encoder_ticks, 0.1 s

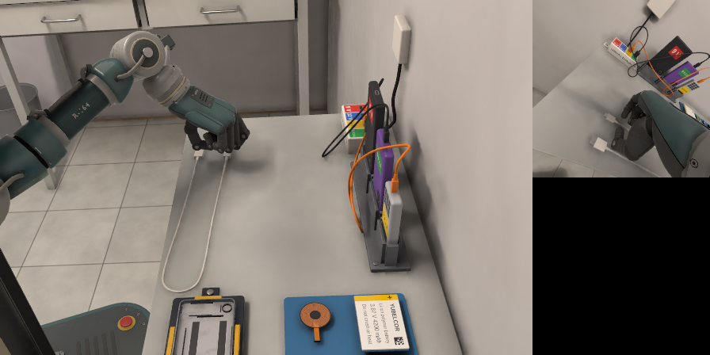R joints -9 13 -26 121 -21 -83 51, 400 -111 21, 0 0 -100, 91 -40 0, 9, tips 18 30 106, 18 64 108, 6 43 74, -10 41 66, -21 39 60. Torso joints 836. Base. Camera 253 -896 597, 22 75 -63, 94 -33 -6
1945,2200,1755,3419,1806,1102,2632,9,18,30,106,18,64,108,6,43,74,-10,41,66,-21,39,60,836,0,0,2048

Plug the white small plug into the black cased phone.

1948,2199,1760,3407,1808,1109,2636,9,18,29,106,17,64,108,6,44,74,-10,41,66,-21,39,60,836,0,0,2048
